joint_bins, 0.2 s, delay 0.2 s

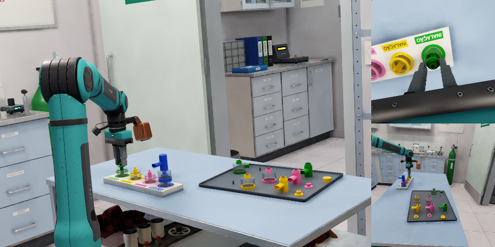R joints -36 2 107 0 71 41, 548 351 74, 0 0 -100, 9 100 0, 26. Camera -708 -1081 530, 74 65 -17, 65 -76 -8

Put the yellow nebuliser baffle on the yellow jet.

132 127 123 128 134 124 61
